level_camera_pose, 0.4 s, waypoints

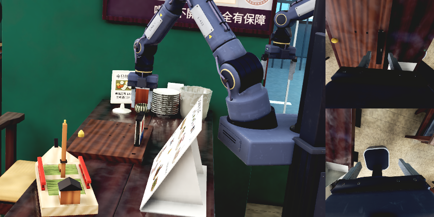R 481 374 2025, 0 100 0, 97 0 25, 110. L -39 513 1942, 0 100 -1, 100 0 -9, 50. Base. Camera 1433, 2 26 97, 100 -8 0
R620593756500600500597500525110 L490628735500600499600500491050 B500500500

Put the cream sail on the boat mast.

L490639735500600500600500491050
